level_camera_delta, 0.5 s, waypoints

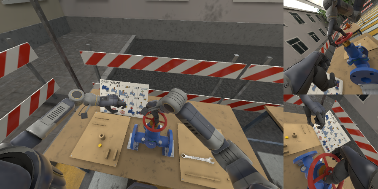R 56 496 327, 1 99 -11, -39 10 91, 63, tips 14 6 125, 21 85 125, 4 82 125, -13 82 122, -27 83 109. L -124 517 391, 44 89 9, -87 45 -19, 13, tips 18 -27 107, 17 -67 107, 6 -43 74, -10 -40 66, -22 -39 59. Base. Camera 1539, 0 70 71, 100 0 0

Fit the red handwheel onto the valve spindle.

R504499503501519500485t508529497i498480498m500499500r500496499 L500500500500500500501t500500500i500500500m500500500r500500500l500500500 B500500500
